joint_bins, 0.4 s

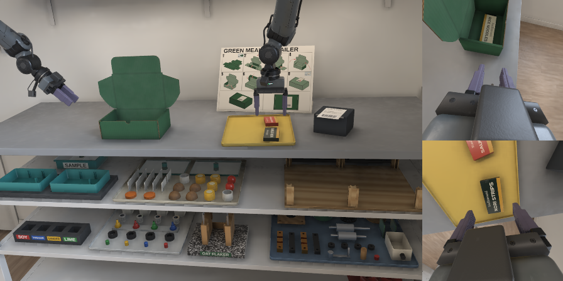R joints -19 60 -22 89 -47 -28 83, 231 -474 101, 0 0 -100, -6 -100 0, 87. L joints 12 63 -58 86 -43 22 0, 276 297 154, -3 -71 -71, -100 5 0, 37. Torso joints 782. Base. Camera -1137 -449 534, 92 13 -36, 12 -99 -6

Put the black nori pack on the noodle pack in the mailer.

149 103 112 84 145 132 93 216 128 128 128 128 128 128 128 100 128 128 128 128
